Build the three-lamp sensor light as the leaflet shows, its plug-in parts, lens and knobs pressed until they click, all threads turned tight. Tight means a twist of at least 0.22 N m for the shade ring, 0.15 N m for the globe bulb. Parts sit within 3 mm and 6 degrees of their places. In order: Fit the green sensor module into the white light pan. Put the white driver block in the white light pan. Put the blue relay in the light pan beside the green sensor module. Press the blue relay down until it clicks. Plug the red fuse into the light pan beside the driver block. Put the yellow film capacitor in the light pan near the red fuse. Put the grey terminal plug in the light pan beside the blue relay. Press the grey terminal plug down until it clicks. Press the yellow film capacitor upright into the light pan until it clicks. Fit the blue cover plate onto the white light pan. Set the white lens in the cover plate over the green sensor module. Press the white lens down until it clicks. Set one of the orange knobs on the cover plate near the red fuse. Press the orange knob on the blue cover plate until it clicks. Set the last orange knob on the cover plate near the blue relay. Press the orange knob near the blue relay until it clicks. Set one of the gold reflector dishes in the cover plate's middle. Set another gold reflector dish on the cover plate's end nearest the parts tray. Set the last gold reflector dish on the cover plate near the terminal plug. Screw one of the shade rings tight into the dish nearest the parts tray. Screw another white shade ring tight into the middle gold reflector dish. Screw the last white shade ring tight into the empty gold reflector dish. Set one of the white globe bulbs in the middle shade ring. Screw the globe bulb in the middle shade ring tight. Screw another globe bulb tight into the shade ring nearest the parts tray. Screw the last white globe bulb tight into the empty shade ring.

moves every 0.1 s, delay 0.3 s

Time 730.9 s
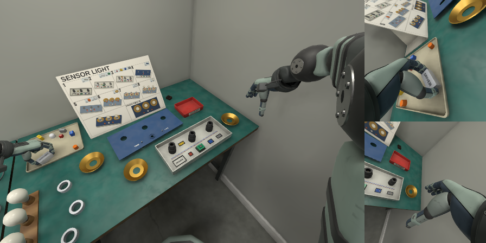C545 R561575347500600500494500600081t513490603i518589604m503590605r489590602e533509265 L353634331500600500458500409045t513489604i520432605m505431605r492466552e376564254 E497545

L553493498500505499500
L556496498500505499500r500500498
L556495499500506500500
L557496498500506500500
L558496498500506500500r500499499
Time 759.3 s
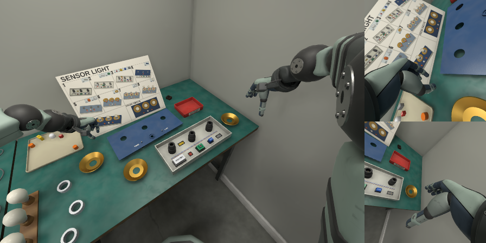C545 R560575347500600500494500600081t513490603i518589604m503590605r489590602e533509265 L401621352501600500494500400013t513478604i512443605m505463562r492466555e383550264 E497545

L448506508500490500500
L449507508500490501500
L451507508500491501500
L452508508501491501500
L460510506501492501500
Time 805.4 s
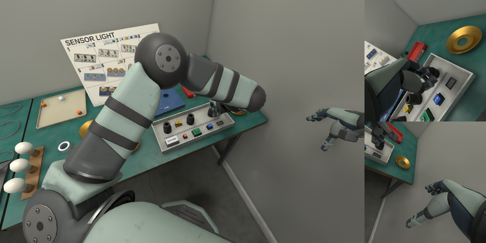C554 R596589306500600500515500599081t513490603i518589604m503590605r489590602e548505247 L537620348499600500525500403007t512471604i520452605m505451605r491464547e488535309 E522554

hold
hold
hold
L498501502500497500500
L496502504499494500500
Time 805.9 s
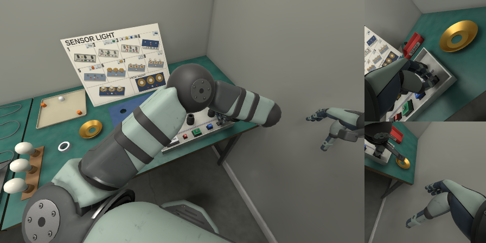C554 R596589306500600500514500599081t513490603i518589604m503590605r489590602e548505247 L542628346500600501540500408007t512471604i520452605m505451605r491464547e502546303 E522554

L496503503499495500500
L498502501500498500500
L499503500
L499503499
hold
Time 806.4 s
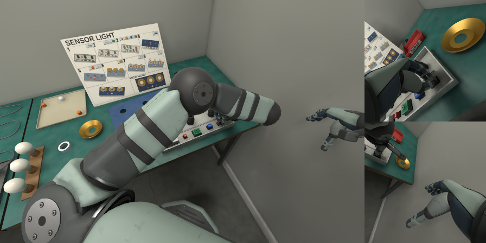C554 R596589306500600500514500599081t513490603i518589604m503590605r489590602e548505247 L541629347500600500546500411007t512472604i520452605m505451605r491464547e502548303 E522554

Lt504476489i497512495
hold
hold
L498501500t502487496i500506498m500505498
Lt500500501i501500500m500501500
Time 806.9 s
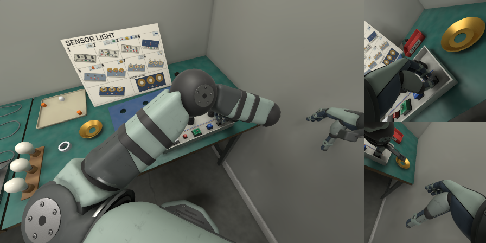C554 R596589306500600500514500599081t513490603i518589604m503590605r489590602e548505247 L541629347500600500546500411007t512472604i519452605m505451605r491464547e503549303 E522554

Lt500501500m500499500
Li500499500
Lt500500499i500499500m500498500
Li500498500
Lt500504500i500495500m500495500
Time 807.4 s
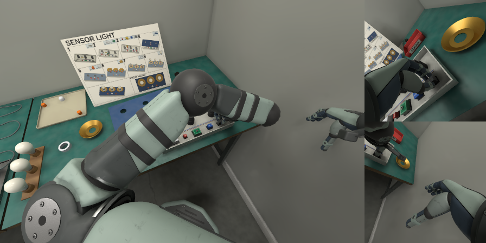C554 R596589306500600500514500599081t513490603i518589604m503590605r489590602e548505247 L541630347500600500546500411011t512474605i520451605m505450605r491464547e503549304 E522554

Li500494500r500501504
Lt501503500m500496500r500501505
Lt501500500r500500506
L499498499r500501505
hold
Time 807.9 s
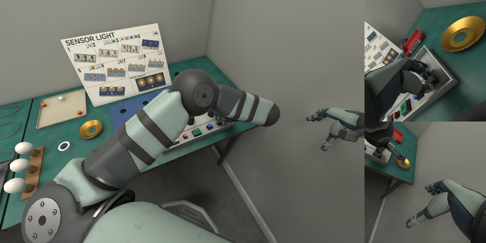C554 R596589306500600500514500599081t513490603i518589604m503590605r489590602e548505247 L541630347500600500546500411019t512478604i520446605m505446605r491465549e503549303 E522554

L499498499r501501502
L499498499
L499492500r500500501
L499483500500501500500
L499483501500508500500
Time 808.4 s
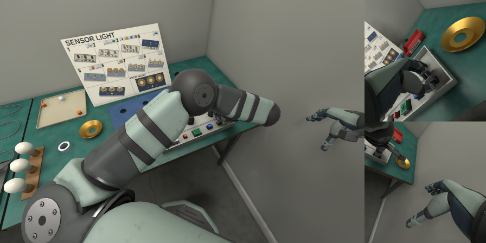C554 R596589306500600500514500599081t513490603i518589604m503590605r489590602e548505247 L541629347500600500546500411020t513477604i520445605m505444605r492466555e503548303 E522554

L499491503500518500500
L499498504500525499500
L500501504500528499500
L500502504500528500500
L500502504500528500500
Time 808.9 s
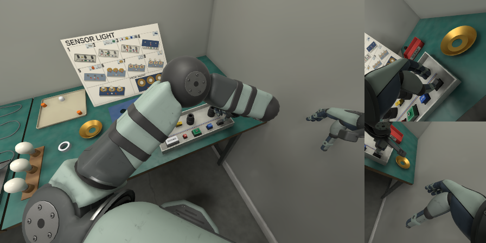C554 R596589306500600500514500599081t513490603i518589604m503590605r489590602e548505247 L541624348499600500529500404020t513477604i520445605m505444605r491466555e499543304 E522554

L500503504500527500500
L500504503500523500500
L500506502500516499500
L499508501500508499500
L499510499
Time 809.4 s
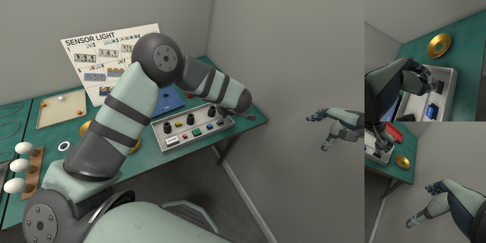C554 R596589306500600500514500599081t513490603i518589604m503590605r489590602e548505247 L542626350499600500480500402020t513477604i520445605m505444605r491466555e487536311 E522554

L499513499
L499516500
L499518500t500500501
L498519500
L497519499
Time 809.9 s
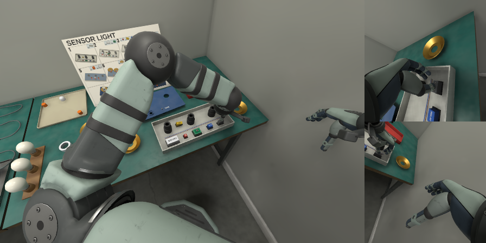C554 R596589306500600500514500599081t513490603i518589604m503590605r489590602e549505248 L543628352501600500469500405020t513477604i520445605m505444605r491466555e483537314 E522554

L497513499
L497502499t501499501e500502501
L498497500
L499497499
L498497498
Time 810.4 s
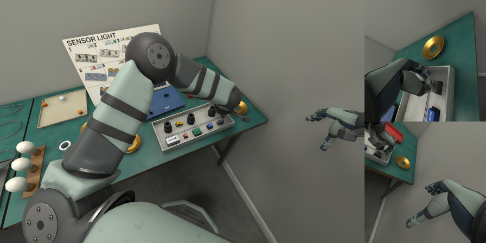C554 R597589307500600500515500599081t513490603i518589604m503590605r489590602e549505249 L543628352500600499469499405020t512477604i520445605m505444605r491466555e484537315 E522554

hold
hold
hold
hold
L499500500
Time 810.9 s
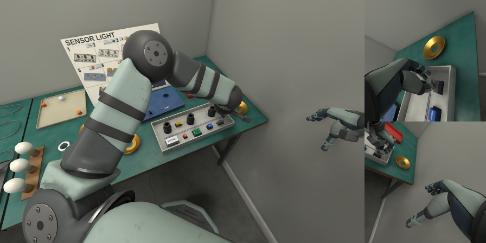C554 R596588306500600500514500599081t513490603i518589604m503590605r489590602e548505247 L542627351500600500469499405020t513477605i520445605m505444605r491466555e482536313 E522554

L499500500
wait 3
L498492499500507500500t500501500i500499500m500499500
L497484499500514500500
L493481499500522500500
L488483498500528500500
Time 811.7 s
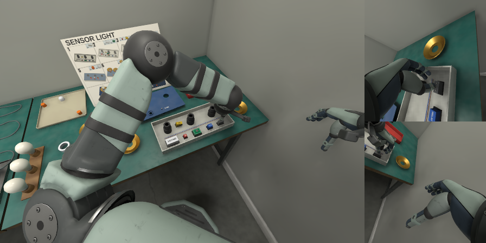C554 R596589306500600500514500599081t513490603i518589604m503590605r489590602e548505247 L542627351500600500469500405020t513477605i520445605m505444605r491466555e482537313 E522554

L483488498500530500500
L478492497500530499500
L476494496500530499500
L474495496501531500500
L474496496501531500500
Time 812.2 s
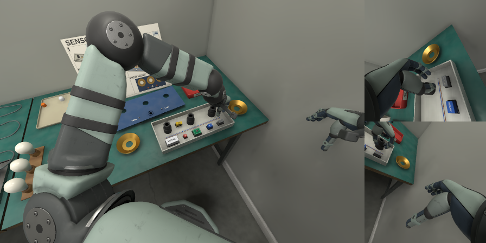C554 R596589306500600500514500599081t513490603i518589604m503590605r489590602e548505247 L539620351499600500438499421021t513478605i520444605m505443605r491466555e467530316 E522554

L474496496500531500500
L475496496500531500500e473507503
L475497496501531500500e479507503
L475498495501530501500e485506502
L475498496500530501500e491504501
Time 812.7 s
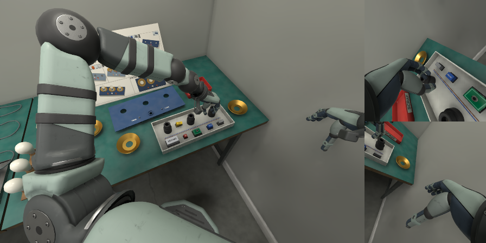C554 R596588306500600500514500599081t513490603i518589604m503590605r489590602e549505247 L525617349500600500404500471021t513478605i520444605m505443605r491466555e447531318 E522554

L475498496500530500500
L475499496500530500500
L475500495500530501500
L476502495500530501500
L477505495500531500500
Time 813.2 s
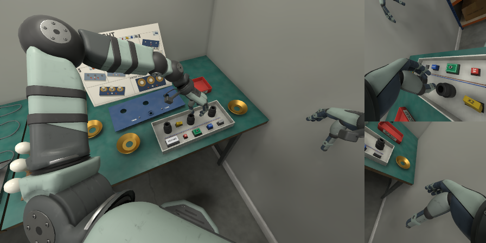C554 R596589306500600500514500599081t513490603i518589604m503590605r489590602e549505247 L512616347500600500403500526021t513478605i520444605m505443605r491466555e439533318 E522554

L479509495500530500500
L481513496500529501500
L484515497501528501500
L490515497501524500500
L495513498500519500500
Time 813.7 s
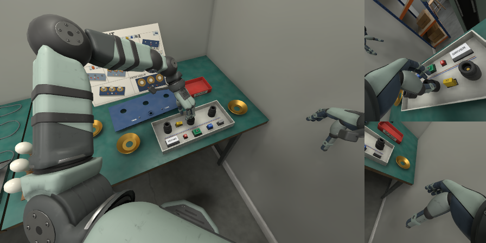C554 R596588306500600500514500599081t513490603i518589604m503590605r489590602e549505247 L499618345500600500432500573021t513478605i520444605m505443605r491466555e443533319 E522554

L497507498500511500500
L499502499
L500499499500500500500
L500499499
L500500499500499500500
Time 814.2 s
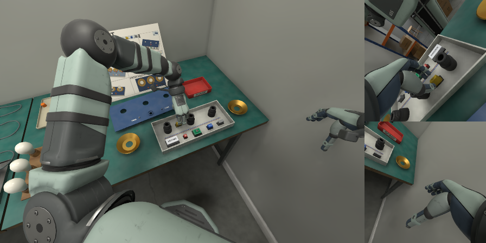C554 R596589306500600500514500599081t513490603i518589604m503590605r489590602e548505247 L494625344500600500464500593021t513478605i520444605m505443605r491466555e453535321 E522554

L499501499500495500500
L498502499500491500500
L497502499500489500500
L497503500500489500500
L498507500500492500500
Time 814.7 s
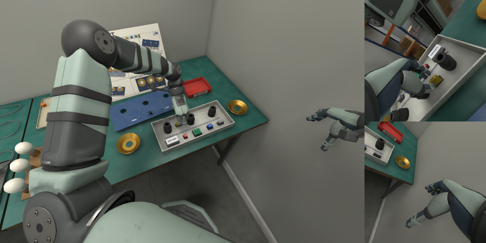C554 R596589306500600500514500599081t513490603i518589604m503590605r489590602e548505247 L494625344500600500462500593021t513478605i520444605m505443605r491466555e453535321 E522554

L498510499500496500500
L499507499
L499504500500499501500
hold
hold
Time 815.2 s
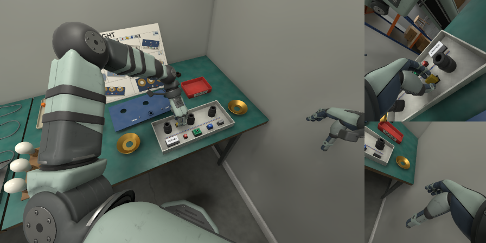C554 R596588306500600500514500599081t513490603i518589604m503590605r489590602e549505247 L493628344500600500449500586022t513478605i520444605m505442605r491466555e448537322 E522554

hold
hold
L500499499m501501500
hold
L500499498m500502500
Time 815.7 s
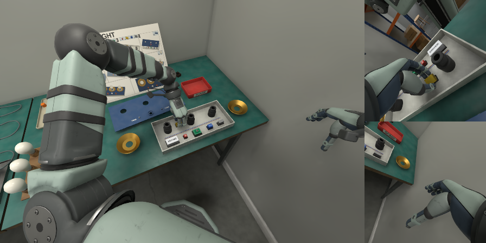C554 R596589306500600500514500599081t513490603i518589604m503590605r489590602e549505247 L493629344499600500448500585022t513478605i520443605m505443605r491466555e449537322 E522554

L500499498
hold
Lm500500499
hold
Lt500496500i500504500m500501500
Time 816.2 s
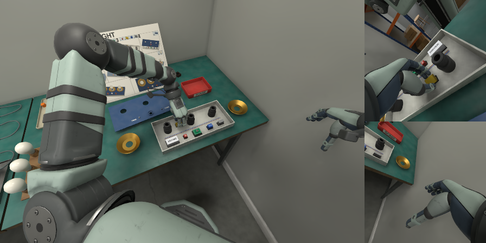C554 R596588306500600500514500599081t513490603i518589604m503590605r489590602e549505247 L493629344499600500448500585021t513477605i520443605m505444606r491466555e449537322 E522554

Lt500494500i500505500m500499501
Li500506500
Lt500494500i500502500m500499500
Lt500495500i500500499
Lt500495500
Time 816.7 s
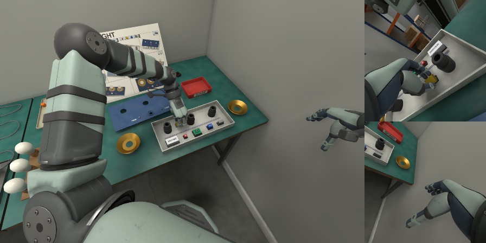C554 R596588306500600500514500599081t513490603i518589604m503590605r489590602e549505247 L493629344499600500448500585017t513475605i520446606m505444605r491466555e449537322 E522554

Lt500495500
Lt500494500
Lt500493497i499504499m500504499r500500499
Lr500500498
L500495499t500494497i499507499m500506499
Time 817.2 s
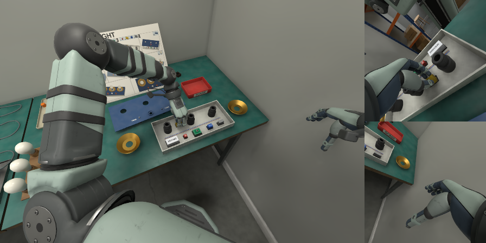C554 R596588306500600500514500599081t513490603i518589604m503590605r489590602e549505247 L493629344499600500448500585011t513468605i520447605m505443605r491466555e449537322 E522554

L500487499500501500500r500500498
L500484499500503500500i500503500
L501489498500506500500t500497499
L501498498500506500500t501496499i500501500r500499499
L501505499t500504502i500501501m500501501r500500503
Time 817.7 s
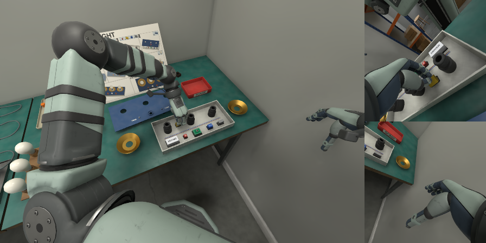C554 R596589306500600500514500599081t513490603i518589604m503590605r489590602e549505247 L493627344499600500448500586000t513460602i519451604m505448604r491466553e448536321 E522554

Lt500504502i500503500m500503501
Li500504500m500504501
Li500505500m500505500
L500496499500498500500i500505500m500505500
L502485499500494500500
